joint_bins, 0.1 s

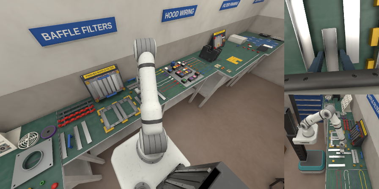R joints 27 45 112 1 23 -28, 495 -222 16, 0 1 -100, 1 100 1, 40. Torso joints 543. Base. Camera -13 107 769, 53 -36 -77, -56 -83 0

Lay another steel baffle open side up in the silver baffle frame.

128 128 128 128 128 128 58 128 128 128 128
